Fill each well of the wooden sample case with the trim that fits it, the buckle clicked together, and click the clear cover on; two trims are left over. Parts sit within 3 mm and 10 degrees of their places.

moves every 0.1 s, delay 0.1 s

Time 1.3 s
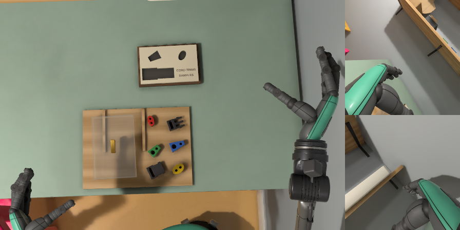C578 R562721322446507584581480555096t515488623i521606624m504606625r487607622l472604602e570778202 L438759266555505583583493445096t515512623i521394624m504394625r487393622l472396602e443776131

hold
R490503499498497499500e512496496
R473510497496491498500e523492493
R459515495493487497500e521493494
R452518494492485497500e513496498
R449518493492484496500e512496503
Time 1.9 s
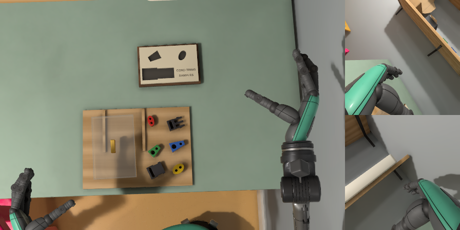C578 R548726319434515574572482568096t515488623i521606624m504606625r487607622l472604602e577775201 L438759266555505583583493445096t515512623i521394624m504394625r487393622l472396602e443776131

R448519494492483495500e515494507
R448520494492483495500
R448519494492483495500
R449520494492483494500
R448519495493483493500
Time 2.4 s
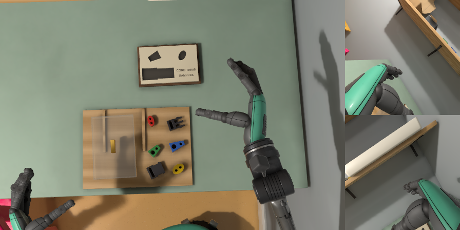C578 R521737315418530549548487587096t515488623i521606624m504606625r487607622l472604602e582773207 L438759266555505583583493445096t515512623i521394624m504394625r487393622l472396602e443776131

R448519495493483493500e510493530
R447519495494483493500
R448519495494483492500
R447518495495483492500
R447518495495483492500
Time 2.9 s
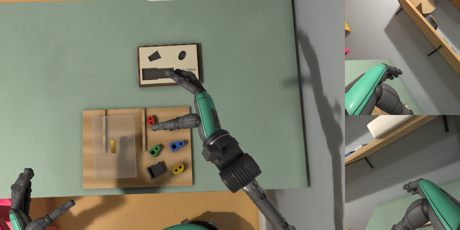C578 R494747311413545520519493598096t515488623i521606624m504606625r487607622l472604602e583770223 L438759266555505583583493445096t515512623i521394624m504394625r487393622l472396602e443776131

R446519495496483492500
R447519495496483491500
R447519494496484491500
R451516495497485492500
R457514496498487493500
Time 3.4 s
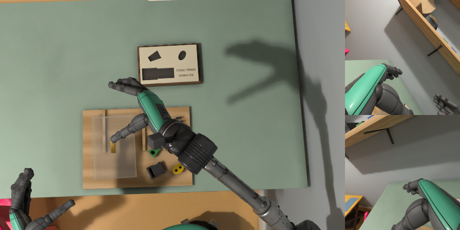C578 R468758306419558493490499600096t515488623i521606624m504606625r487607622l472604602e572768240 L438759266555505583583493445096t515512623i521394624m504394625r487393622l472396602e443776131

R471509497499491495500
R486504498
hold
hold
hold
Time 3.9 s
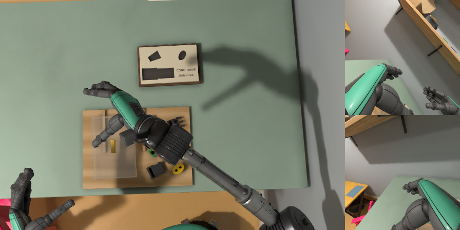C578 R461761305422561486482500598096t515488623i521606624m504606625r487607622l472604602e567767244 L438759266555505583583493445096t515512623i521394624m504394625r487393622l472396602e443776131

R500499501
hold
R500499501
R500499501
hold
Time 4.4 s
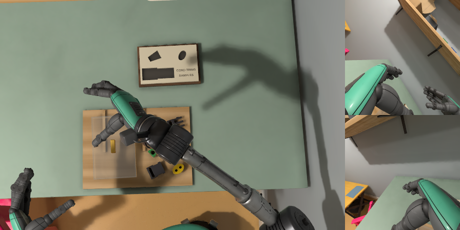C578 R461760306422561486483500598096t515488623i521606624m504606625r487607622l472604602e567767244 L438759266555505583583493445096t515512623i521394624m504394625r487393622l472396602e443776131

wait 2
B501501497
B502503488
B504507476
B506510464
B509513453
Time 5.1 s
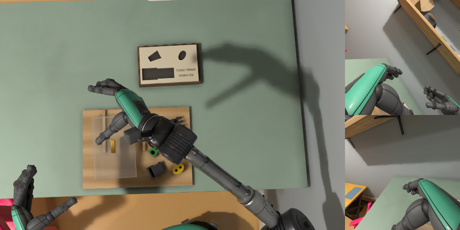C578 R465760307421561490487500599096t515488623i521606624m504606625r487607622l472604602e568767240 L441759269559505581581493441096t515512623i521394624m504394625r487393622l472396602e438776134

B511516442
B512519433
B513520426
B515521420
B516522417
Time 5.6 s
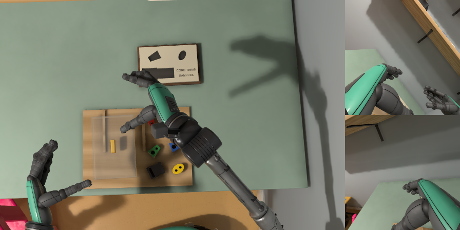C578 R484760314421561507509500600096t515488623i521606624m504606625r487607622l472604602e571767225 L452759282575505566566493425096t515512623i521394624m504394625r487393622l472396602e419776153

B516523415
B516523416
B515522418
B514521423
B513519430
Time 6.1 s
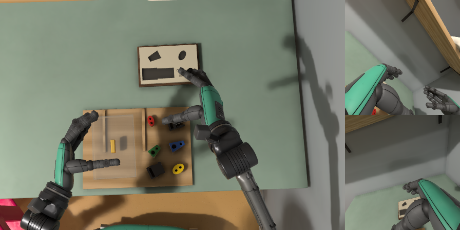C578 R511760317427561529537500593096t515488623i521606624m504606625r487607622l472604602e568767207 L471760296591504541541493409096t515512623i521394624m504394625r487393622l472396602e402776181

B512517438
B510514447
B507512458
B505508470
B503505483
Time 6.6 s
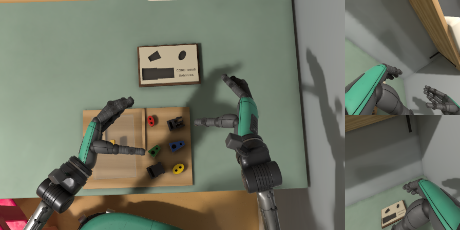C578 R528760315433561543554500584096t515488623i521606624m504606625r487607622l472604602e564767196 L485760301597505523523493403096t515512623i521394624m504394625r487393622l472396602e396776199

hold
hold
hold
R500501500 L500501500
R500507500e496510501 L500507500e505508497
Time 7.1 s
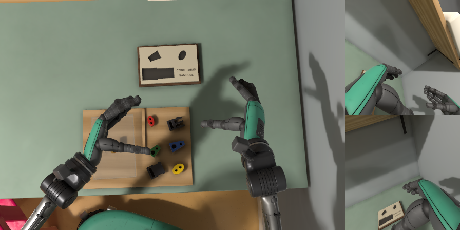C578 R530760314434561544556500583096t515488623i521606624m504606625r487607622l472604602e564767196 L487759301598505521521493403096t515512623i521394624m504394625r487393622l472396602e396776201

R500516500e493520501 L500515500e509517494
R500525500e492529501 L500524500e510524493
R500528500e492530501 L500527501e507525495
R500527500e493529501 L500527501e506524496
R500524500e495528501 L500525500e505523496
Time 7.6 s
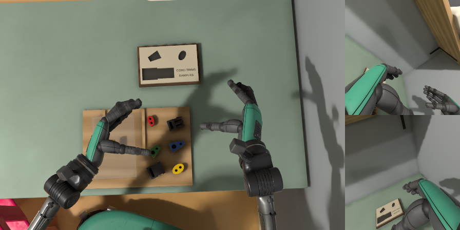C578 R530771314434561544556500583096t515488623i521606624m504606625r487607622l472604602e560780196 L487770302598505521521493403096t515512623i521394624m504394625r487393622l472396602e399786198

R500521500500500500500e496526503 L500521500e505523497
R500522500e497526503 L500521500e505523497
R500521500e497526503 L500520500e505523498
R500521500e496527503 L500521500e504522497
R500519500e495527503 L500520500e505522497
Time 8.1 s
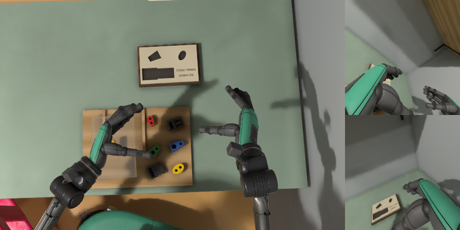C578 R530782314434561544556500583096t515488623i521606624m504606625r487607622l472604602e559793197 L487781302598505521522493403096t515512623i521394624m504394625r487393622l472396602e402797196

R499515500e496526505 L500515499e507522496
Re497518505 L500507499e508516496
R500500500
L500498500
hold
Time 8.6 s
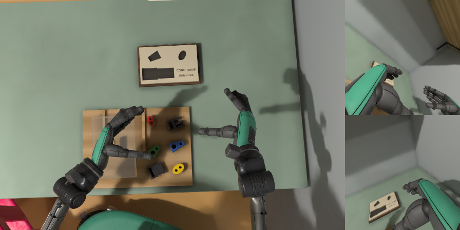C578 R530787314434561544556500583096t515488623i521606624m504606625r487607622l472604602e557800199 L487786302598505521522493403096t515512623i521394624m504394625r487393622l472396602e405803195

hold
hold
hold
Ri499500500m500490500r500497501
Ri497500500m500466493r500476499l501488505
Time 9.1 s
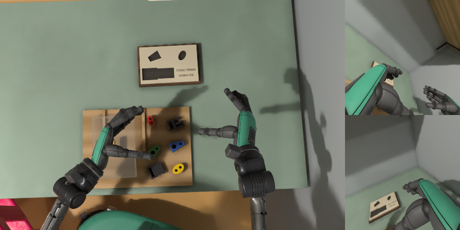C578 R530787314434561544556500583096t515488623i521606624m504606625r487607622l472604602e557800198 L487786302598505521522493403096t515512623i521394624m504394625r487393622l472396602e404803195

Ri495500500m501446471r501442481l504457504
Ri495500500m502452457r502441455l507438480
Rm501475463r502464451l505452456
Rr501490469l502480458
Rm501498493r501499490l500499477
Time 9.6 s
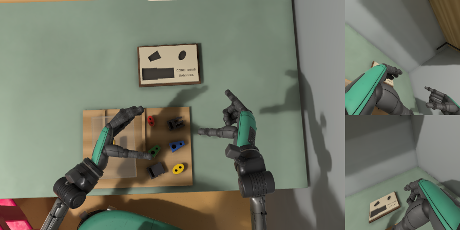C578 R530787314434561544556500583072t515488623i515605624m506544581r489540575l478538574e557800198 L487786302598505521522493403096t515512623i521394624m504394625r487393622l472396602e404803195

Rm501500495r501500498l501500495
Rr500501496l501501497
hold
Rr500500498l500500498
Rr500500499l500500499
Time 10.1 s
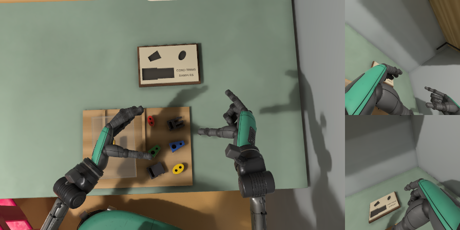C578 R530787314434561544556500583072t515488623i515605624m507544575r490540567l479539560e557800198 L487786302598505521522493403096t515512623i521394624m504394625r487393622l472396602e404803195

Rt500501500i500496501
R494506494500496497500t500506502i500488502
R485513487500489494500t500511501i500483497
R479519482499485491500t500514500i500486494
R478520482499483491500t500511497i500489487
R478521482499483491500t500509493i501490486
